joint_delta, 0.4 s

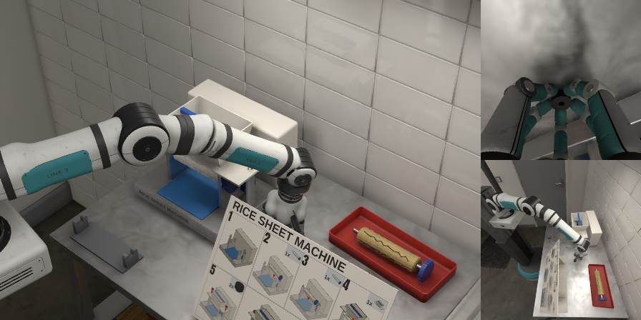R joints 16 78 49 15 59 -126, 734 -136 20, -1 24 -97, -19 95 23, 27, tips 0 -21 146, 20 -7 147, 13 17 146, -13 17 147, -19 -6 146. Torso joints 830. Base. Camera -195 -1190 1438, 47 60 -65, 78 -63 -3

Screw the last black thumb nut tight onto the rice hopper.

R494399574496526502485t500503499i494502497m497496498r504496498l504501498 B500500500
